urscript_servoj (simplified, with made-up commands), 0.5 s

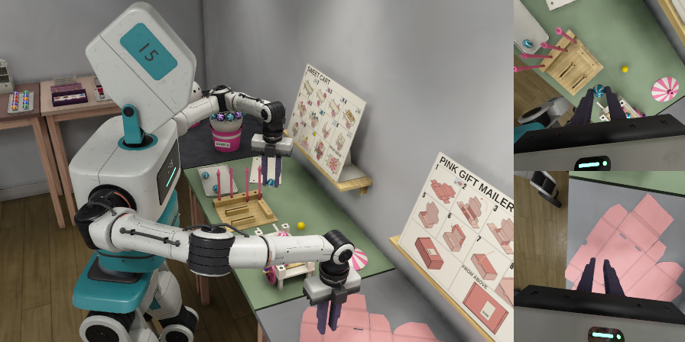R joints 103 27 -121 66 -68 72 -84, 583 -224 108, 0 0 -100, 89 45 0, 20. L joints 87 64 -76 115 94 -101 134, 400 296 194, 0 0 -100, 99 -13 -1, 30. Torso joints 372. Base. Camera 481 -1050 1054, -8 85 -52, 99 10 1
right: servoj([1.7940, 0.4664, -2.1134, 1.1504, -1.1920, 1.2615, -1.4707])
right: rq_move(215)
left: servoj([1.5156, 1.1225, -1.3186, 2.0137, 1.6383, -1.7696, 2.3385])
left: rq_move(196)
set_torso([0.372])
set_base([0.000, 0.000, 0.0000])

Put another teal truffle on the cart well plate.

right: servoj([1.7946, 0.4671, -2.1126, 1.1502, -1.1909, 1.2625, -1.4717])
left: servoj([1.5362, 0.7490, -1.3486, 1.9058, 1.6139, -1.7651, 2.6009])
left: rq_move(198)
set_base([0.000, 0.000, -0.0002])
